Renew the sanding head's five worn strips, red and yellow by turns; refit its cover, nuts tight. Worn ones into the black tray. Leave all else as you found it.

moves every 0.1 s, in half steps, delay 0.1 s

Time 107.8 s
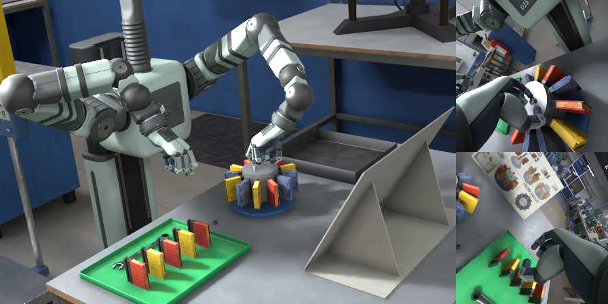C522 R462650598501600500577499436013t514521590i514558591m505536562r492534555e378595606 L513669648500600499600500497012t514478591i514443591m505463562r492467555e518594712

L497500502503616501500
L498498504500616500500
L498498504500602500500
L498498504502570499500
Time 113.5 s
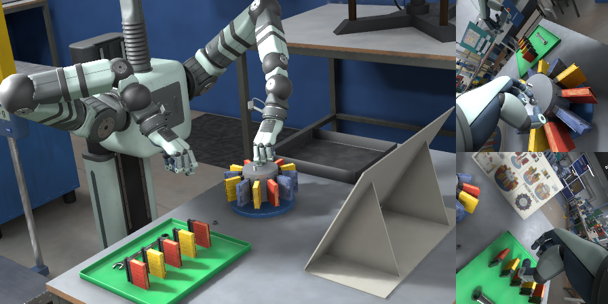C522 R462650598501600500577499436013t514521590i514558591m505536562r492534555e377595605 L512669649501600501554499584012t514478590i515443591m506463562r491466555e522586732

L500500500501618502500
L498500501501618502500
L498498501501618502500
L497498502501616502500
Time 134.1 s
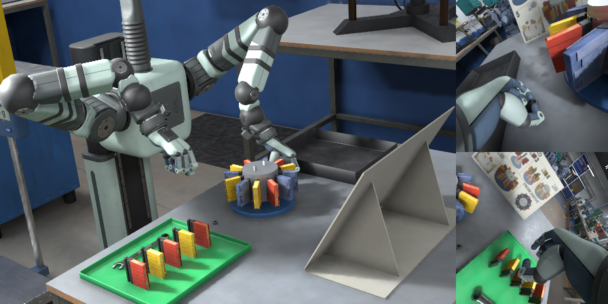C522 R462650598501600500577499436013t514521590i514558591m505536562r492534555e378595606 L524693679489594468403496523007t515474589i515446590m505464561r492467554e526592729

L508414502535512492500t500503501i500497501m500500501
L516404506528524492500
L526400514518532491500i500501500e480462598
L528398518512536492500e487476610
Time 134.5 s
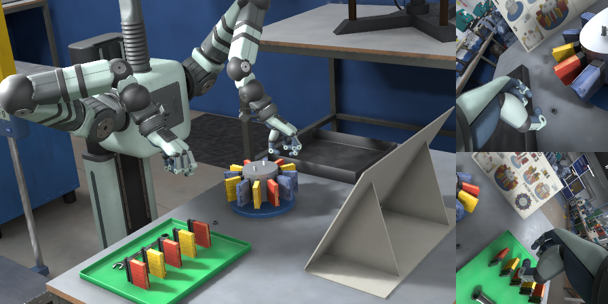C522 R462650598501600500577499436013t514521590i514558591m505536562r492534555e378595605 L527674680493599491406496534014t514479591i514441592m505464562r492466555e515578735

L530396517509538492500e485486607
L527400516508538490500
L520428513506532491500
L515460509506522494500e505512537
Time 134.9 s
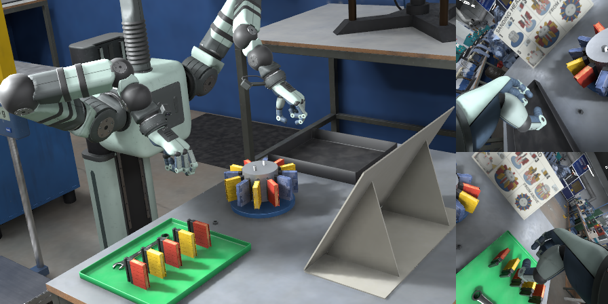C522 R462650598501600500577499436013t514521590i514558591m505536562r492534555e378595606 L533653684498600498419500558014t514479591i514442592m505464562r492466555e511574758

L510484505503512498500e511512517
Le506504506
hold
hold
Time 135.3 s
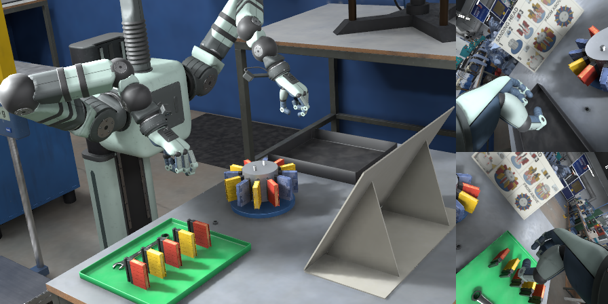C522 R462650598501600500577499436013t514521590i514558591m505536562r492534555e378595605 L535650684500600500423500564014t514479591i514442592m505464562r492466555e512576763

hold
hold
L498500501
L497500499
hold
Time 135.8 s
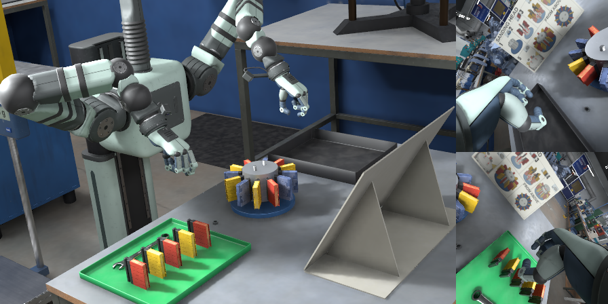C522 R462650598501600500577499436013t514521590i514558591m505536562r492534555e378595605 L535650684500600500423500564014t514479591i514442592m505464562r492466555e512576763

hold
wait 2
Rt500498504i499503505
Rt500490511i498513512
Rt501478513i498524512
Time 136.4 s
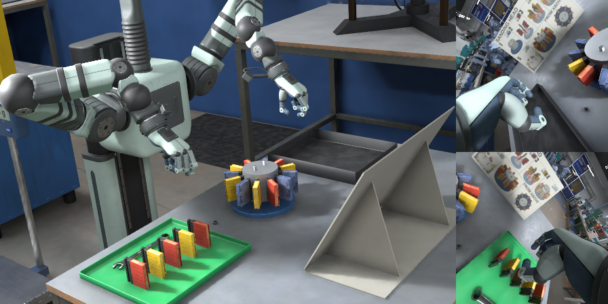C522 R462650598501600500577499436014t514521591i514559593m505536562r492534555e378595605 L535650684500600500423500564014t514479591i514442592m505464562r492466555e512575763

Rt501474509i500523507
Rt500480502i501516500
Rt498490499
Rt498495499
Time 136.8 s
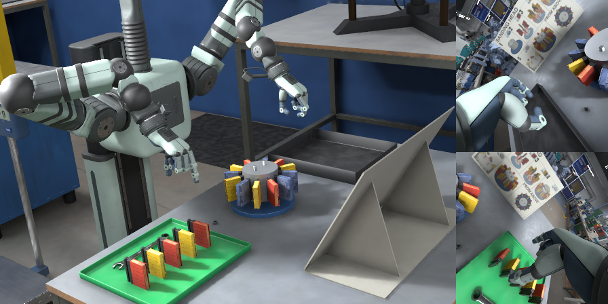C522 R462650598501600500577499436054t515494604i512586605m505536562r492534555e378595605 L535650684500600500423500564014t514479591i514442592m505464562r492466555e512575763

hold
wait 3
Lt500501501i500498502
Lt500507508i498491509
Lt501518513i498479512
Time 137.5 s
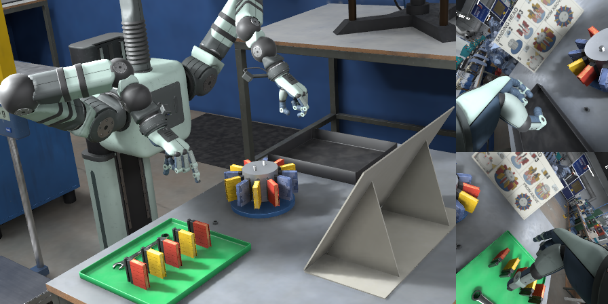C522 R462650598501600500577499436061t513489603i513589604m505536562r492534555e378595605 L535650684500600500423500564015t514480592i514441594m505464562r492466555e512575763

Lt499526511i499477509
Lt499522505i501482503
Lt498513500
Lt499506499i501496499
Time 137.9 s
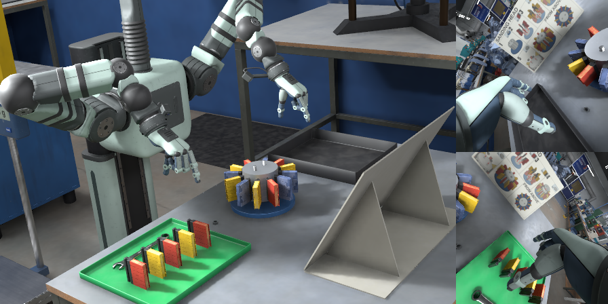C522 R462650598501600500577499436061t513489603i513589604m505536562r492534555e378595605 L535650684500600500423500564056t514507604i513414605m505464562r492466555e512575763

Li500498499
hold
hold
hold
R505498508502500499500t500502501i500492502 L496498498498500501500t500493501i500502500
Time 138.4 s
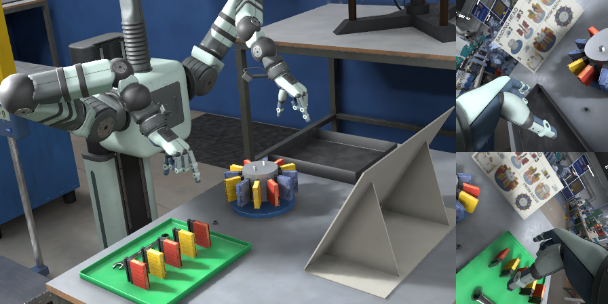C522 R462650598501600500577499436061t513489603i513589604m505536562r492534555e378595605 L535650684500600500423500564059t513510603i513415605m505464562r492466555e512575763

R514498517503500498500t500506501i500489501 L493498493497500502500t500490501i500506500
R527500530506500494500t500509501i500487501 L488500481493500504500t500488501i500508500
R539500542509500492500t500511501i500489500 L484500472490500506500t500489500i500509499
R547500548512500490500t500509500i500489500 L479500464488500510500t500489500i500509499
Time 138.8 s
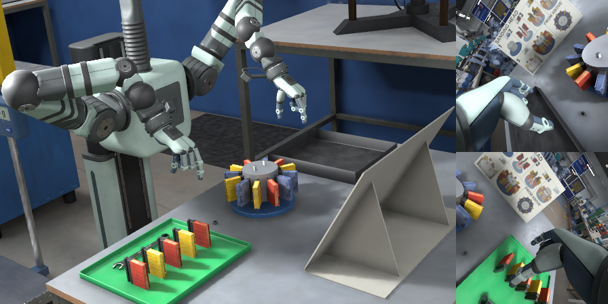C522 R467650603504600503577499436048t513496604i513576605m505536562r492534555e380593606 L533650681497600497423500564043t513499604i513423606m505464562r492466555e512575762

R550500551514500489500t500506499i500489500 L475500457484500512500t500488500i500509500
R551500553514500489500t500505499i500489500 L473500453483500514500t500488500i500510500
R551498553514498489500t500507499i500495500 L474498452484500512500t500489500i500510500
R552498555513498487500t500509500i500495500 L474500452484500512500t500499500i500503500
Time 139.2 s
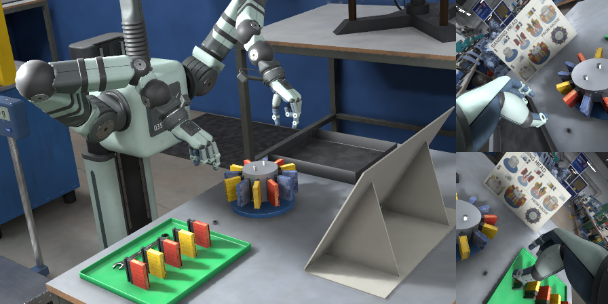C522 R478651614511599513577500436031t513506605i513562605m505536562r492534555e388589607 L528650671488598486423500564023t513485604i513435605m505464562r492466555e514576758

R551502553511500488500t500511500i500496500 L473504453484500512500t501490498i501512498m500500499r500500499
R551504553512500490500t500511500e552494500 L474510455484500512500t500501500i500502500m500500501r499500500
R551506553514500489500t500506499i500493498 L476516458484500512500t499498500i499502500m500500501
R548518550514500489500t500499500i500499500 L483524470489500509500t500493499i500506499m500499500
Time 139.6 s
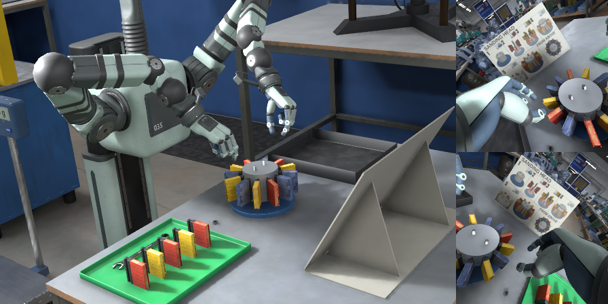C522 R490651625519596522577500436017t513518605i513558605m505536562r492534555e399586608 L522652660479595475423500564014t513480604i513443605m505464562r492466555e517578752

R541526542511500491500t500501500 L490528485493500504500t500501500i499500500m500499500r500500501e521522482
R524528527506500494500t500504500i500498500 L495522496t500497500i500503500
R508522512t501516496i502486496m500500498r500500498 L497514502t500503501i500497501
R499514503t500501500i500501500m500500501r499500500 L497508502
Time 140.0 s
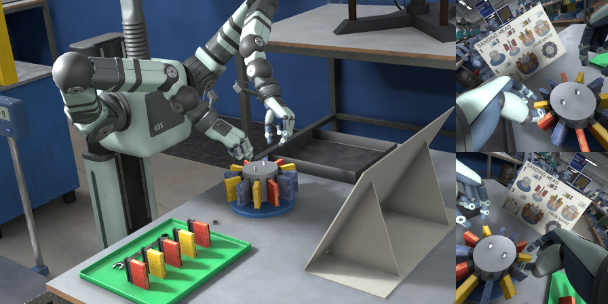C522 R497657633524593528577500436013t513521604i513555605m505536562r492534555e409586608 L520657657476593471423500564011t513478604i513445605m505463562r491466556e520581748

R497508499i499506501m500500501r500500501
hold
R498500501
hold
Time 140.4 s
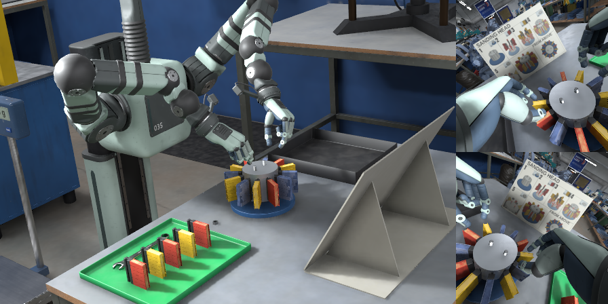C522 R497658633525593528577499436014t513521604i513558605m505536563r492534556e410587607 L520658657476593471423500564014t513479605i513443605m505463562r491466556e521582748

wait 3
R497498499
hold
L498500501
hold
hold
Rr500495499
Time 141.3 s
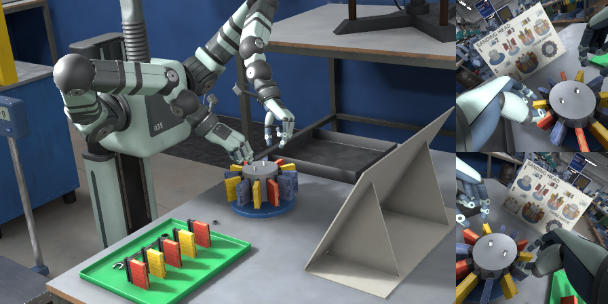C522 R497658632525593528577499436014t513520604i513558605m505536563r492534556e409587607 L520658657476593471423500564014t513479605i513443605m505463562r491466556e521582748

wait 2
Rr500498501
hold
Rr500499501
hold
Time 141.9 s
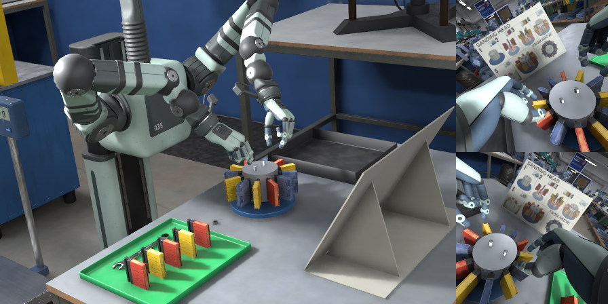C522 R497658632525593528577499436014t513520604i513558605m505536563r492528556e409587607 L520658657476593471423500564014t513479605i513443605m505463562r491466556e521582748

hold
hold
Lr501505499
hold
Lr501504500
Lr500502501
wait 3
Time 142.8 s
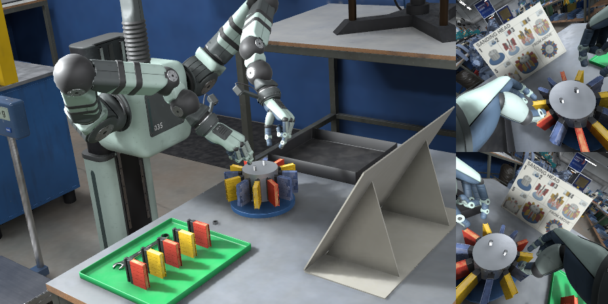C522 R497658632525593528577499436014t513520604i513558605m505536563r492528556e409587607 L520658657476593471423500564014t513480605i513443605m505463562r492472556e521582748

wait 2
R500514504 L493510500
R503528508 L486524497
R505540511 L482538495
R505544511 L483542492
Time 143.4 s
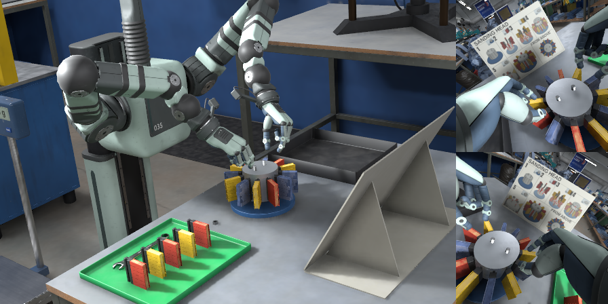C522 R498662633525593528577499436014t513520604i513558605m505536563r492528556e411588607 L518661656476593471423500564014t513480605i513443605m505463562r492472556e521582746

R505536508 L487534494
R503524505 L491522496
R504512510 L492510495
R506502513 L490502492
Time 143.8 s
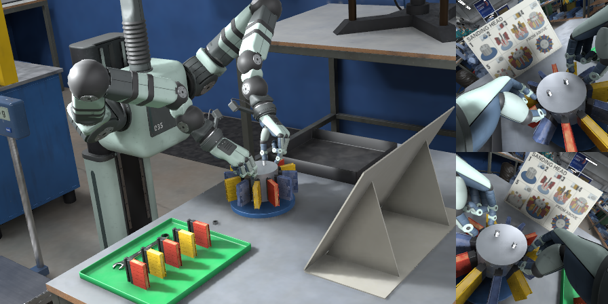C522 R499670635525593528577499436014t513520604i513558605m505536563r492528556e417591606 L516668655476593471423500564014t513480605i513443605m505463562r492472556e522584740

R506500513 L490500492
R506500513 L490500492
hold
Ri501498500
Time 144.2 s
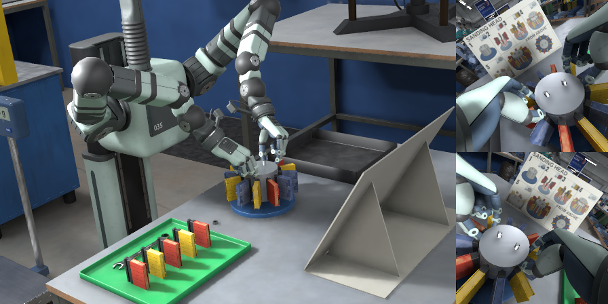C522 R500669636524593528576499435014t510522604i512559605m505536563r492528556e419590607 L516668654477593472422500563015t512480605i512441605m505463562r492472556e522584738

Rt504499501
hold
Rt504500500 L492498495
R504500510t504500500 L492496495
R504496510i501497500 L492494495t501499500
R505490511 L492488495
R505482511 L492482495
R502476511t504501500 L491476496
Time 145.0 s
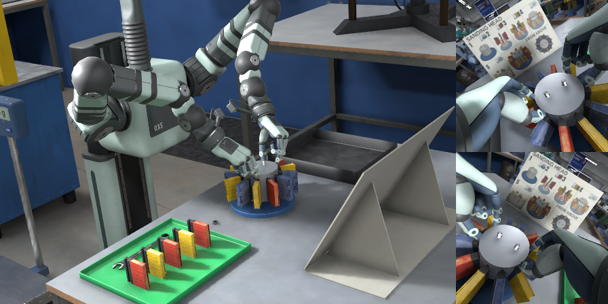C522 R500669636524593528576500435014t511521604i512559605m505536562r492528556e419590607 L516668654477593472422500563015t511480604i512441605m505463562r492472556e521584738

R502472511 L490472495
R502472511 L491472494
R506468506 L495470492
R518464498 L505464485
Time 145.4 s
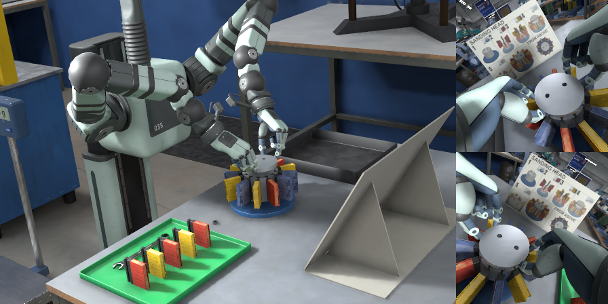C522 R500665636524593528576499435014t511521604i512559605m505536562r492528556e417587609 L516663654477593472422500563015t511479604i512440606m505463562r492472556e520581740

R530462488e501504497 L519462474
R543468478 L531470463
R550480470 L536482456
R552488469 L539488454
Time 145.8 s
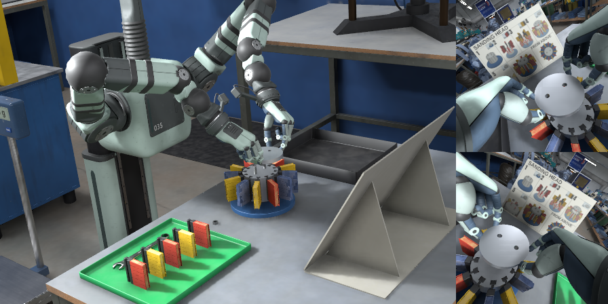C522 R505658632524593528576499435014t512521604i512559605m505536562r492528556e416587608 L521657650477593472422500563015t510479604i512440606m505463562r492472556e519581740

R552490469 L540492455498504501500
R552492469 L539494456
R551494472 L539496456
R552496469 L537498455
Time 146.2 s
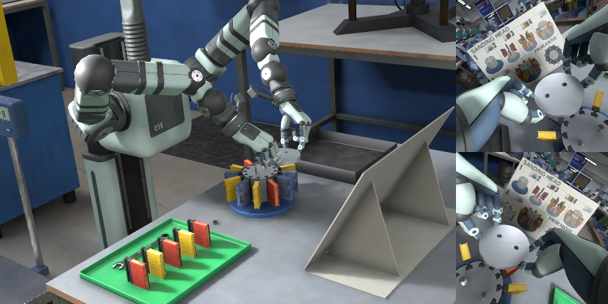C522 R515657623524593528576500435014t512521604i512559605m505536562r492528556e421589608 L531656641477593472423500563015t510479604i512440606m505463562r492472556e521584735

R552498469 L537500455
R549508473 L534510457e513534461
R546518475 L533520460497502502500e516538461
R542532480 L527534464
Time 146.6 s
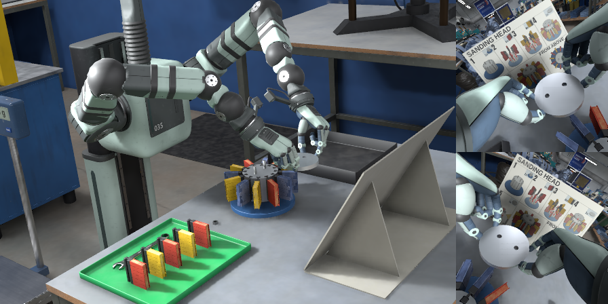C522 R525659615524593528576500435014t512520604i512559605m505536562r492528556e428592609 L541657633477593472423500563016t510479604i512440606m505463562r492472556e522588728

R535540485 L521542470
R530548491 L513548475
R525550494 L508552479
R519554500 L503556482
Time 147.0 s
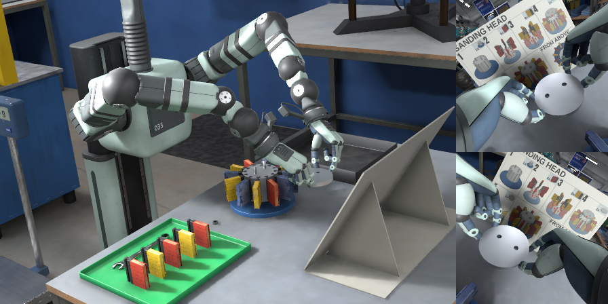C522 R532668609524593528576500435014t511520604i512559605m505536562r492528556e434598608 L548667627476593472422499563016t510479604i512440606m505463562r492472556e525596721

R515556502 L500558486
R512556504 L497558488
R510556508e520546494 L494558490
R508552509 L493552493
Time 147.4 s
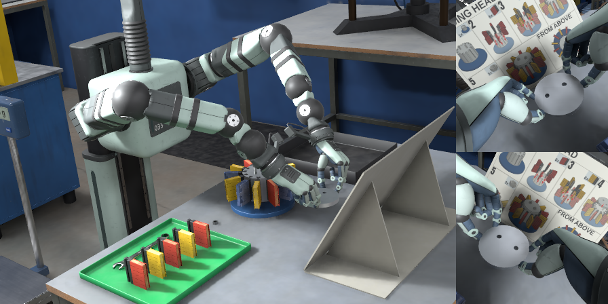C522 R534681607524593528576500435015t511520604i512559605m505536562r492528556e439606607 L550680625477593472422500563016t511479604i512440606m505463562r492472556e527603717

R506546510 L491546494
R506530510 L490532495
R505518511 L487520494
R505506511 L488508493
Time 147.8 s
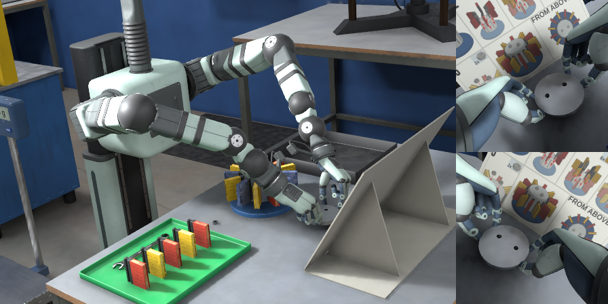C522 R535691607524593528576500435015t511520604i512559605m505536562r492528556e441613606 L551690625477593472422500563016t511479604i512440606m505463562r492472556e528610714

R505502511 L490504495
hold
hold
R503498508 L492498495
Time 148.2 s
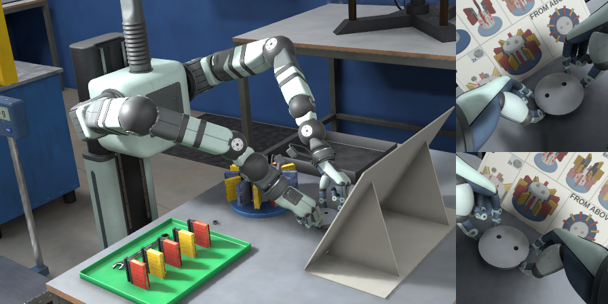C522 R535693606524593528576499435015t511520604i512558605m505536562r492528556e441614606 L551692625477593472422500563015t511479604i512440606m505463562r492472556e528611714

R499496503 L496496500
R493486497 L500488507
R487468491 L507472515500502500500
R482434483490500506500 L514440522509502492500
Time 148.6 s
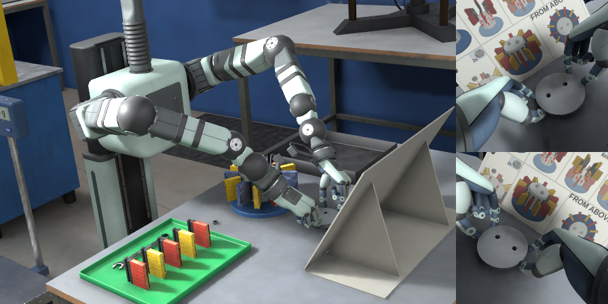C522 R534691606524593528577499436013t514521604i513557605m505536562r492528556e440613605 L551690626476593471423500564015t512479605i513441606m505463562r492472556e529610715

R476406477480500517500 L517412527520500483500
R473390477470500524500 L521396529529500474500
R472392475466502529500 L523396533534500471500
R477412479471502526500 L520414528530500476500e453452478
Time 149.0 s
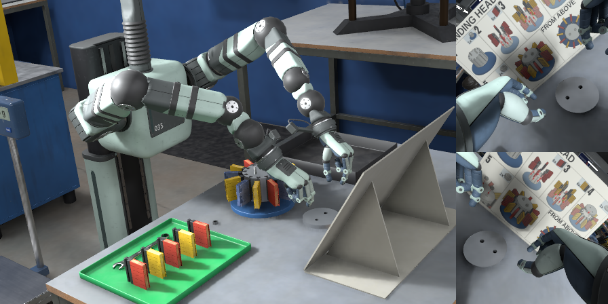C522 R529672600512598513577499436012t515522604i513557605m505536562r492528556e438600610 L556672631489599487423500564014t512479605i513442605m505463562r492472556e523597716

R485438484480500517500 L513442520523500483500e469474482
R492468491489500509500 L506472510e484490486
L501490502e492498491
L498498501502500499500e498504494
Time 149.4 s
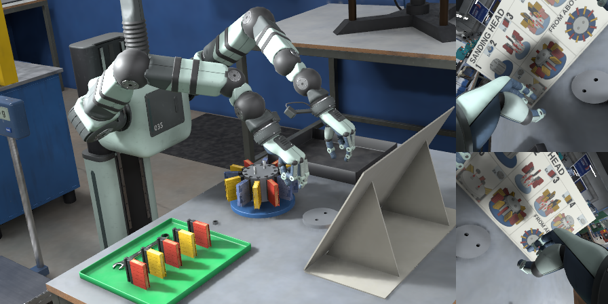C522 R526661596501600500577499436012t515522604i513557605m505536562r492528556e440590618 L559662635499600500423500564014t512479605i513442605m505463562r492472556e515589713

hold
hold
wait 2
Rt500499500i500501500
Rt500493502i500509502m500501508
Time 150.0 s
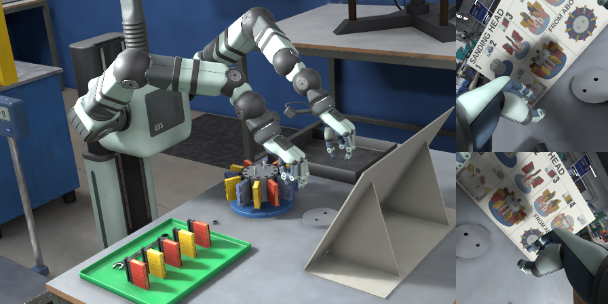C522 R526661596501600500577499436012t515522604i513557605m505536562r492528556e440590619 L559661635500600500423500564014t512479605i513442605m505463562r492472556e515589713

Rt499481502i502518502m499512529r500502500
Rt498475500i504526499m498531539r500504500
Rt498476497i506522497m500548531r500505499
Ri505514497m501537514r500504500
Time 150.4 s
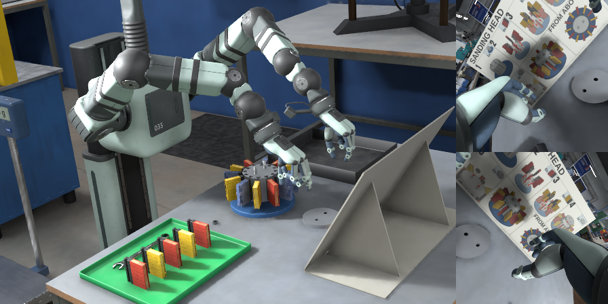C522 R526661596501600500577499436054t513501606i516580606m504556599r492531556e440590619 L559662635500600500423500564014t512479605i513442605m505463562r492472556e515589713

Rm502522501r500502500
Rm501511499
hold
hold
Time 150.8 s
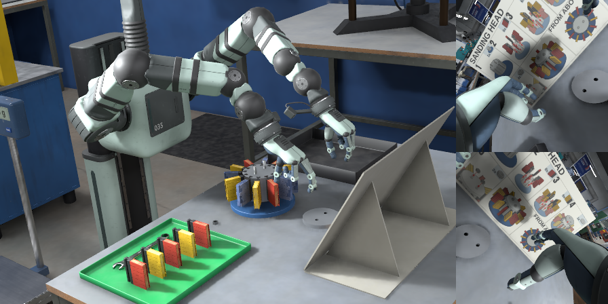C522 R526661596501600500577499436081t512490603i520589604m505588605r492534556e440590619 L559662635500600500423500564014t512479605i513442605m505463562r492472556e515589713

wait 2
Lt500503501i500496501m500500504
Lt500513502i500486502m499497518r500499500
Lt500523500i503479500m498479535r500497500
Lt500526498i505477498m497455536r500496500
